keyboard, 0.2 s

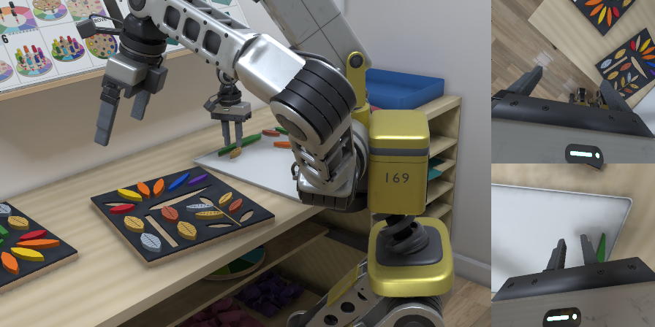R -77 597 1606, 0 100 -1, -88 0 47, 28. L -217 282 874, -39 91 12, 28 0 96, 110. Base. Camera 668, -3 38 92, 100 7 0

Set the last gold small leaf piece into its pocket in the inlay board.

R> d2 f11 w36 e1
